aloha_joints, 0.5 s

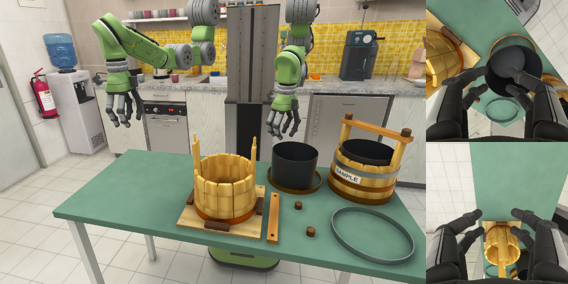R joints 17 13 66 35 64 -152 -132, 562 -346 1118, 0 0 -100, -100 2 0, 49, tips 18 -33 146, 18 32 146, -18 32 146, -18 -32 146. L joints -10 -39 66 88 115 154 75, 372 148 1014, 0 0 -100, -65 76 0, 34, tips 19 25 146, 18 -25 146, -18 -25 147, -18 25 147. Torso joints 847. Base. Camera 1211 73 1370, -88 -20 -43, -20 98 -4
[-0.175, -0.680, 1.154, 1.533, 2.003, 2.687, 1.312, 0.27, 0.019, 0.025, 0.146, 0.018, -0.025, 0.146, -0.018, -0.025, 0.147, -0.018, 0.025, 0.147, 0.305, 0.230, 1.156, 0.616, 1.121, -2.661, -2.308, 0.39, 0.018, -0.033, 0.146, 0.018, 0.032, 0.146, -0.018, 0.032, 0.146, -0.018, -0.032, 0.146, 0.847, 0.000, 0.000, 0.000]

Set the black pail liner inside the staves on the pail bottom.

[-0.188, -0.672, 1.155, 1.523, 1.996, 2.691, 1.320, 0.27, 0.019, 0.025, 0.146, 0.018, -0.025, 0.147, -0.018, -0.026, 0.146, -0.018, 0.026, 0.147, 0.312, 0.245, 1.136, 0.617, 1.117, -2.653, -2.321, 0.39, 0.018, -0.032, 0.146, 0.018, 0.032, 0.146, -0.018, 0.032, 0.146, -0.018, -0.033, 0.146, 0.848, -0.017, 0.068, -0.049]
